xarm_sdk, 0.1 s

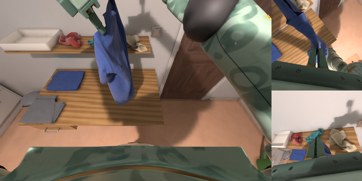R 688 106 1513, 82 29 -50, 26 -96 -13, 3. L 447 114 1462, 32 -28 -90, -77 -63 -8, 6. Base. Head 0 54. Camera 89 -2 1607, 58 0 -81, 0 -100 0
right.set_servo_cartesian([687.8, 106.3, 1512.7, -165.1, -59.0, 2.5])
right.set_gripper_position(26)
left.set_servo_cartesian([446.7, 114.4, 1462.1, -174.9, -24.8, -52.7])
left.set_gripper_position(49)
base.move(0.0, 0.0, 0.0)
head.move(0.0, 54.3)

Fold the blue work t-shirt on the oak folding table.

right.set_servo_cartesian([687.9, 107.9, 1513.0, -165.2, -59.1, 2.4])
right.set_gripper_position(5)
left.set_servo_cartesian([446.0, 115.9, 1462.2, -175.0, -24.8, -52.8])
left.set_gripper_position(55)
base.move(0.8, 35.1, 0.0)
head.move(0.0, 54.2)
